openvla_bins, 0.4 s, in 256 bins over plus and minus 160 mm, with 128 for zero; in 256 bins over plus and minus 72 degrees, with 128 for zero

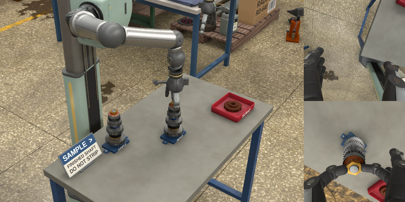R 100 14 1859, 0 83 56, -10 -56 82, 23, tips 0 -22 129, 23 82 144, 0 19 130, -23 78 145. L 299 -407 2295, -1 83 56, -43 50 -75, 126, tips 0 76 145, 23 -74 147, 0 -74 147, -23 -74 147. Base. Camera 2048, 0 -83 -56

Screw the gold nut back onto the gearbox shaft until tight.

128 128 128 128 137 134 19 128 128 128 128 128 128 128 128 128 128 128 128 128 128 128 128 128 128 255 128 128 128 128 128 128 128 128 128 128 128 128 128 128 128
